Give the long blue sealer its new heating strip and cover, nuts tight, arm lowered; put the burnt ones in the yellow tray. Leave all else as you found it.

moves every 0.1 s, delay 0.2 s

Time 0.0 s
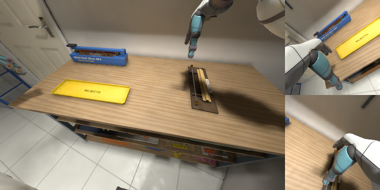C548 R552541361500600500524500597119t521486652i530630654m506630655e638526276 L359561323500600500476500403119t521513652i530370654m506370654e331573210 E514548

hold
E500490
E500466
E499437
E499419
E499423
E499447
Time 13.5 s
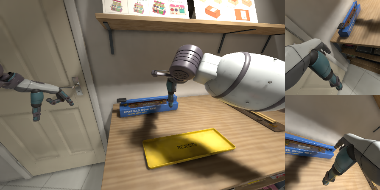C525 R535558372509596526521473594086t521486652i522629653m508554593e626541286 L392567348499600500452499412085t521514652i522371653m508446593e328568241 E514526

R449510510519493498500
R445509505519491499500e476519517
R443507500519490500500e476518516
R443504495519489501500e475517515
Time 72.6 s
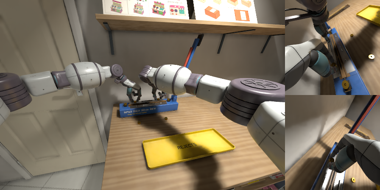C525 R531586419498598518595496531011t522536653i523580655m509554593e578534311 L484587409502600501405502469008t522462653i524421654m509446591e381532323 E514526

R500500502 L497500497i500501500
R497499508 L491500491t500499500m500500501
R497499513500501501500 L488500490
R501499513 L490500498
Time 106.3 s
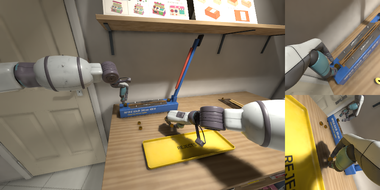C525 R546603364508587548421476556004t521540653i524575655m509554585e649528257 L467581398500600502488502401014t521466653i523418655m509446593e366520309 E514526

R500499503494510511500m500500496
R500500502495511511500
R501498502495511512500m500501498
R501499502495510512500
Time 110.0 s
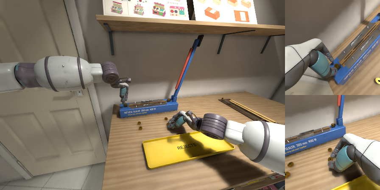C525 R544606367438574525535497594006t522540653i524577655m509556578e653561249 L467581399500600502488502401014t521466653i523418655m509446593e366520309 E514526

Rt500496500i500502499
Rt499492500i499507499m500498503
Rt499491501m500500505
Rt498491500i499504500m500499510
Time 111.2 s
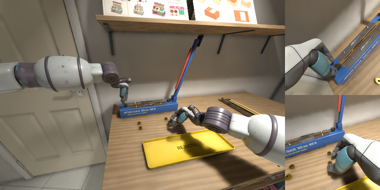C525 R546597368442578523534497594018t521530653i523584654m508554592e653552251 L467581399500600502488502401014t521466653i523418655m509446593e366520309 E514526

R498470527496496482500e479466535 L500500500
R500480533496496482500e475472537
R500488538496496483500e471475538
R501493542496496483500e467478539
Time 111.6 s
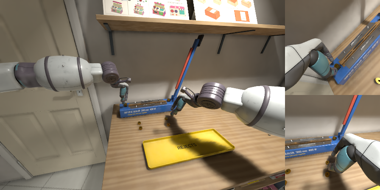C525 R547583377462591516527495596017t521532653i523584654m508555593e645537265 L467581398500600502488502401014t521466653i523418655m509446593e366520309 E514526

R501496544496496482500e464481539
R500498545496497482500e460482539
R500499544497497482500e460483535
R500499542497497483500e460487532
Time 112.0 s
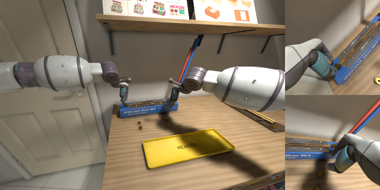C525 R548580394485599508520495598017t521532653i523584654m508555593e629528282 L467580398500600502488502401014t521466653i523418655m509446593e366520309 E514526

R501499538498497485500e461489529
R501500532498497487500
R501498525499498490500
R501502516500499493500
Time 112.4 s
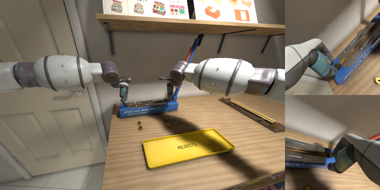C526 R550580411507600502514497599017t521532653i523584654m508555593e613523294 L467581398500600502488502401014t521466653i523418655m509446593e366519309 E514526

R501501511501499496500
R501500506
R500500502500500499500
hold
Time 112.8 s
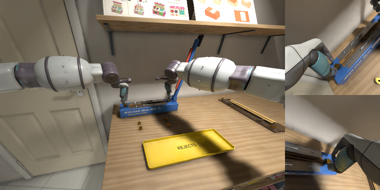C525 R550580418516599501512497599017t521532653i523584654m508555593e608524298 L467581398500600502488502401014t521466653i523418655m509446593e366520309 E514526

hold
R500505499t500502500 L500505500t500499500i500502500
R501510498t500503500i500496500 L501510500t500497500i500504499m500500499
R501514498501501500500t500503499i500498500m500500499 L502513501t501493499i501508498m500500497
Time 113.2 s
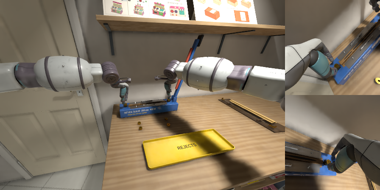C525 R550580418517599501512497599017t521533653i523584654m508555593e607524298 L467581399500600502488502401014t521466653i523418655m509446593e366520309 E514526

R501513499t500501500i500501500m500499500 L502512501t500499500i500500499m499500500
R500509499t500501500i500499500 L500509500i500497500m500500501
R500505499t500503500i500496500m500500499e500499500 Li499496501
Rt500501500i500500501m500501500 L500501500
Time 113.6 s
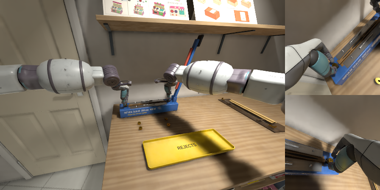C525 R550585417517599502513496599013t521535653i523583654m508554593e608526298 L468586399500600502488502401008t522462653i524422654m508446592e366521310 E514526

Ri500501500 Lt500501500
Rt500499500i500499500m500500501
Rt500499500i500499500
R501500499 L499500501
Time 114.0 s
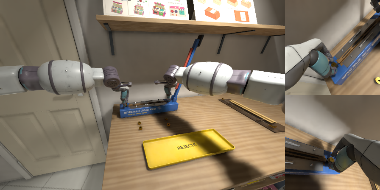C525 R550586417517599502513496599011t521536653i523581655m508555593e608526298 L468587399500600502488502401011t521464653i523419655m509446593e366521310 E514526

R504499493 L496500508
R505499487 L495500514499501500500
R500500490 L501500510
R494502497i501494499 L507501503500500501500t499494499e505503505
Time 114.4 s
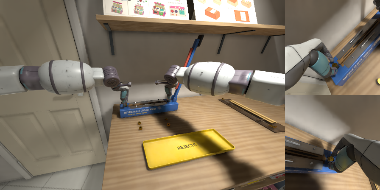C525 R552586415517599502513496599014t521536653i523586656m508554593e611525296 L467587401500600501487501401016t522469654i523419655m509446593e367521311 E514526

R488503500i501491498 L511501501t499491499e508502507
R484502500499499501500i502489498 L514501502t502490499
R484501498i502487497 L515499503t505488498
R488501500i502488498 L514500501t506485498
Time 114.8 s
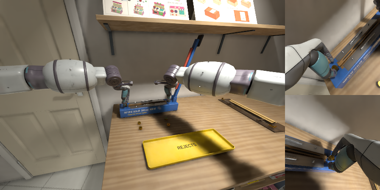C525 R548585414517599502513496599014t521536653i522586656m508554593e610525297 L470586402499600501487501401020t517473654i523419655m509446593e370521313 E514526

R496500513e487499508 L507500489t504486498
R502501524i499502501e484500509 L498501477t501494499
R507501518i499505501 L490501482t499503500
R509501506i499505501 L488501493t498506501
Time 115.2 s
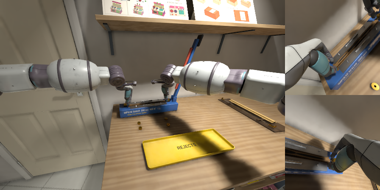C526 R545586418516599501513497599009t521536653i524575654m508554593e604525299 L473586398499600501487501401005t523458652i523419655m509446593e370520312 E514526

R514501501 L488501498
R515501501 L488501499
R514501502 L486502499
R512502500500500499500t495504499 L486503501t500501500i500506499
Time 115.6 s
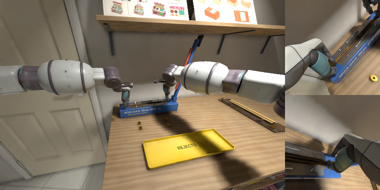C525 R549585420516599501512497599015t525532654i523580655m508554593e606526299 L468586396500600502487502401013t521463653i523415656m509446593e366521310 E514526

R507503488t495507499 L493504513i500509499
R501503478t496508499e517495488 L501504525i501510499e511502510
R495501483t499504499 L509502519i500505499
R490500493t501500500 L511500506i500499500
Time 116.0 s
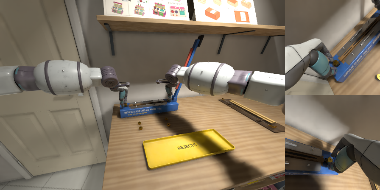C525 R552586415517599502512496599012t520536653i523582655m508554593e611526296 L466587401500600501487501401012t521466653i523421655m509446593e366522310 E514526

R486501499i501493499 L511501501t502493499
R483501500i501490498 L513501501t504491499i500497500
R484501498t501499500i502488498 L515500503t505489499
R487501500i502488498 L514499501t505487498
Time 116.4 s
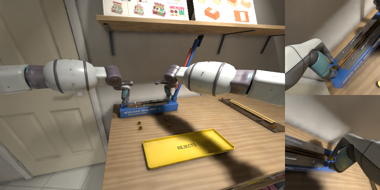C525 R548585414517599502513496599014t521536653i522587656m508554593e610525297 L470586402499600501487501401018t519472654i523421655m509446593e370521313 E514526

R495501513 L507500489t503487498
R502500524i500501500e484502509 L497500478t501495499e488503491
R507501518i499504501e492501504 L490501482t499503500
R509500506i499504501 L488501492t498505501
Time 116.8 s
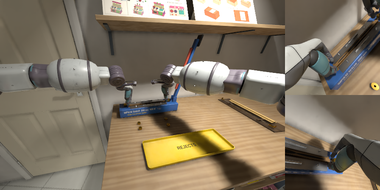C525 R546586418516599501513497599009t521536653i524576654m508554593e604526300 L473586398499600501487501401006t523459652i523420655m509446593e370520312 E514526

R513501501 L488501498
R515501501 L488500499
R514501502t497501500i500501500 L486502500i499503500
R513502500t495504500 L486503502
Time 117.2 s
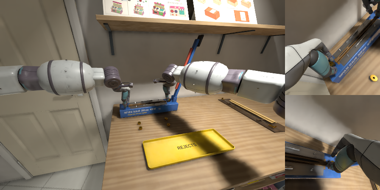C525 R549585420516599501513497599015t526532654i523580655m508554593e605526299 L468586396500600502487502401013t522464653i524415655m509446593e365521310 E514526

R507503488t495508499 L493505514i500508499
R501503477t496509499e518494488 L501505524i500509499
R494501483t499504499 L508503519i500505499
R490499494t501500500 L511499506i500499500
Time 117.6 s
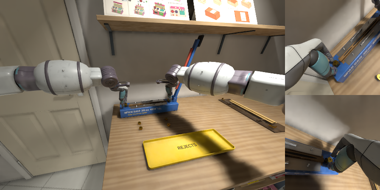C525 R553586415517599502512496599012t520536653i523582655m508554593e611526296 L466587401500600501487501401013t521466654i523421655m509446593e366521310 E514526

R486501499i501493499 L511501502t501493499
R483501499t501498500i501490498 L514500502t504491498
R483500498i502487498 L515499502t506488498
R487499500i502487497 L514498501t506486498i500499500
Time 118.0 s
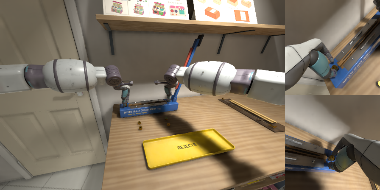C525 R548585414517599502513496599014t521537653i522588656m508554593e610525297 L470586402499600501487500401020t518473654i523420655m509446593e370520313 E514526

R495500512i501491498 L507498489t503486498
R502500524i500501500e484502509 L498499478t500495499e487505491
R507502518i499504501 L490501482t499503500e484506489
R509501507i499505501 L488503493t498505501
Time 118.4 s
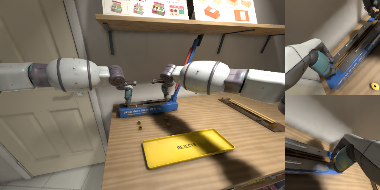C525 R545585418516599501513497599009t521536653i524576653m508554593e604525300 L473586397499600501487501401005t524459652i523420655m509446593e369520312 E514526

R513502501 L488501499t498505501
R515501501 L488501499
R515501501 L486501499
R513501500t495505499 L486502501i499506499
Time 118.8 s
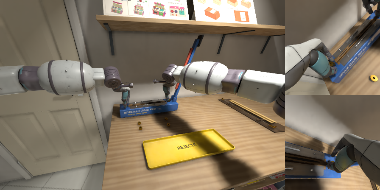C525 R549586420516599501513497599015t526532654i523580654m508554593e605526299 L468586396500600502487502401013t522464653i524414656m509446593e365521310 E514526

R507501488t495508499 L493503513i500510498
R500501477t497510498 L501503524i500511498
R494500482t499505499e509496494 L508501519i500506499
R490500494t501500500e498495500 L511500506t500498500i500500501
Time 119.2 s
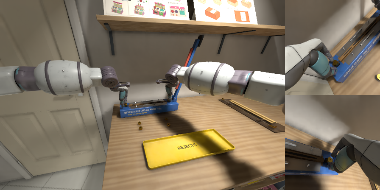C525 R553586415517599502512496599012t520536653i523582655m508554593e611526296 L466587401500600501487501401013t521466654i523421654m509446593e367521310 E514526

R485502499i501493499 L511501501t502492499i500497501
R483501500i501490499 L514500501t505490499e508501507
R484502499t501499500i502488498 L515500502t506488499e508502507
R488501501i502489498 L514499502t506487498
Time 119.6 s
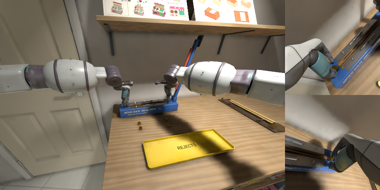C525 R548585414517599502513496599013t521537653i522586656m508554593e610525297 L470587402499600501487501401019t518472654i523420655m509446593e370521313 E514526

R495501512i501492498 L507499490t503487498
R502500523i500501500 L498500477t501495499
R507501518i499504501 L490500481t498503500
R509501507i499505501 L488501493t498505501
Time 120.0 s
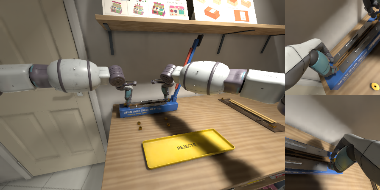C526 R545585418516599501513497599009t522536653i524576654m508554593e604526300 L473586397499600501487501401006t524459653i524420655m509446593e370520312 E514526

R513501501e507499496 L488502499
R515501501e507498496 L488501499t499502500
R515501501t497500500e506499497 L485502499i499502499
R513501501t494504499 L486502501
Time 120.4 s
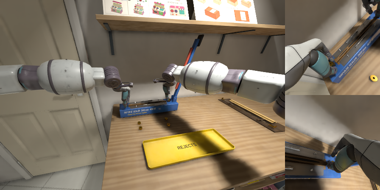C525 R549585420516599501512497599015t527532654i523580655m508554593e605526299 L469586396500600502487502401013t522464653i524414656m509446593e366521309 E514526

R504502496t493508499 L496503505i500510498
R495502491t495510498 L506503510i501511498
R494501492t497509499 L508502509i501510498
L505501503500500500500i500507498
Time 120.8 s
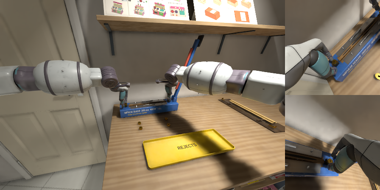C525 R551586418516599501513497599012t519535653i523580655m508554593e608526298 L467587398500600501487501401011t521464653i523418655m509446593e366521309 E514526

Rt500502500 Li500504499
Rt501501500
Rt502500500 Li499502500
Rt502499500 Li499501500
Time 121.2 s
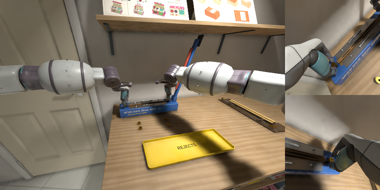C525 R551586417517599502512496599008t519539653i523580655m508554593e609526298 L468587399500600501487501401010t521464653i523422654m509446593e367521310 E514526

R502500496t502499500 L498499504
R504501489t502499500 L494499512
R503501488t501498500 L496499513i499499500e501504502
R496501493 L504500507i500497501
